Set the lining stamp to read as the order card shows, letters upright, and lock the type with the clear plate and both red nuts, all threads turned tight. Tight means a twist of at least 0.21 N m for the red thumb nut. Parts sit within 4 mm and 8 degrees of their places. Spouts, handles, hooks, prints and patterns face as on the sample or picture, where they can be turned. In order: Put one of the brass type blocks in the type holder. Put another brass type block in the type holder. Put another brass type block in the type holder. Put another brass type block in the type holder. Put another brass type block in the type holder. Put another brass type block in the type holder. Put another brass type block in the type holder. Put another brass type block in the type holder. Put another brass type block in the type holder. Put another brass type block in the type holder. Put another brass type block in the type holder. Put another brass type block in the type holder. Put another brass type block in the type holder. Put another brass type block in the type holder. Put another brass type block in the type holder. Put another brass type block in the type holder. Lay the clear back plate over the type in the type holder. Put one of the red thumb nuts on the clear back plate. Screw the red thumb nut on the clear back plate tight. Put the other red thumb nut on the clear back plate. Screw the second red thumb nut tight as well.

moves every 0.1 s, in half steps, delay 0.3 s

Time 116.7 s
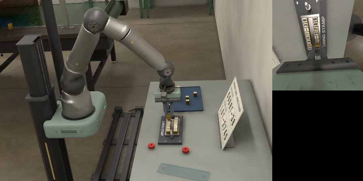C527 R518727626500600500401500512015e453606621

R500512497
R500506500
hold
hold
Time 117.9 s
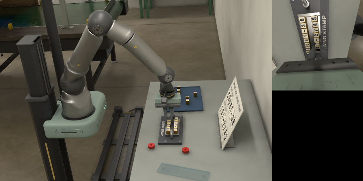C527 R518733626500600500401500512015e456609620

R500494500
R500480500
R503462509
R508446528
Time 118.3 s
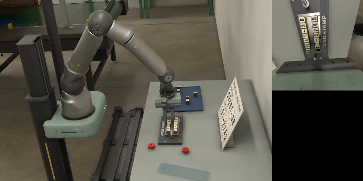C527 R518733626500600500401500512020e456609620

R514446553500500500510
R522466578500498500500
R527488595e526506528
R531498603501498501500
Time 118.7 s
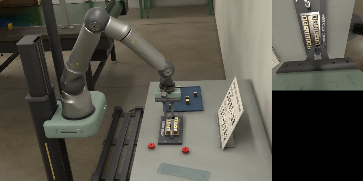C527 R519725629500600500401500513020e452605623

R530500604500496500500
R531502606500496500500
R528506603
R529514600500498500500e549526534
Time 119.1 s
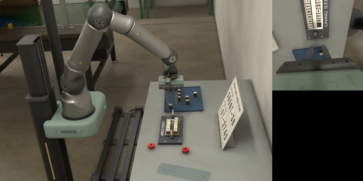C527 R525721649500600500401500511030e457606630

R527524590
R520536564
R510538540501498499500
R504528516
